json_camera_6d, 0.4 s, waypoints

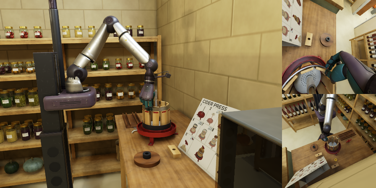R 56 77 1147, 11 82 56, -33 56 -76, 4, tips 16 39 123, 23 58 124, 6 58 124, -10 43 56, -22 42 51. Base. Camera 515, -3 -98 -20
{"arm": {"position": [0.056, 0.077, 1.147], "rotation": [0.939, 0.103, -0.329, -0.327, 0.564, -0.758], "gripper": 0.004, "thumb": [0.016, 0.039, 0.123], "index": [0.023, 0.058, 0.124], "middle": [0.006, 0.058, 0.124], "ring": [-0.010, 0.043, 0.056], "little": [-0.022, 0.042, 0.051]}, "base": [0.000, 0.000, 0.000]}

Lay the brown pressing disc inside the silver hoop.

{"arm": {"position": [0.054, 0.055, 1.136], "rotation": [0.938, 0.103, -0.330, -0.329, 0.566, -0.756], "gripper": 0.004, "thumb": [0.016, 0.039, 0.123], "index": [0.023, 0.057, 0.124], "middle": [0.006, 0.058, 0.124], "ring": [-0.010, 0.043, 0.056], "little": [-0.021, 0.041, 0.051]}, "base": [0.000, -0.001, 0.000]}
